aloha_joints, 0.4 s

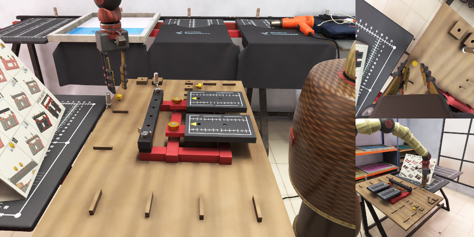R joints 9 46 24 59 0 51 36, 760 -114 77, 0 0 -100, -71 -71 0, 32. Torso joints 261. Camera 370 729 461, 18 -85 -50, -98 -21 -1
[0.157, 0.797, 0.419, 1.033, 0.000, 0.885, 0.629, 0.24, 0.261]

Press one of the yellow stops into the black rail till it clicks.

[0.157, 0.830, 0.425, 1.018, 0.000, 0.864, 0.628, 0.07, 0.261]
